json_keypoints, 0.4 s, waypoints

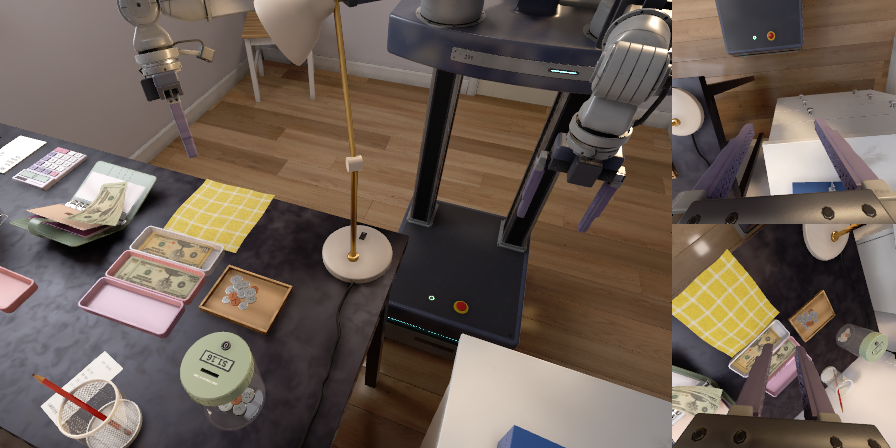R 542 -536 987, 25 28 -93, 63 68 37, 29. L 470 100 970, 0 0 -100, 0 100 0, 80. Camera 1011 -41 1443, -62 -27 -73, -38 93 -2
{"right": {"points": [511.4, -569.3, 1098.5, 526.2, -552.9, 978.0, 556.9, -519.4, 996.3]}, "left": {"points": [470.1, 100.0, 1090.4, 470.0, 150.2, 970.5, 470.0, 50.2, 970.3]}}

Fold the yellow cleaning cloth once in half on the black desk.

{"right": {"points": [513.1, -567.8, 992.9, 526.4, -553.0, 872.1, 557.3, -519.3, 889.5]}, "left": {"points": [469.8, 100.3, 985.7, 469.7, 150.4, 865.8, 469.7, 50.4, 865.7]}}
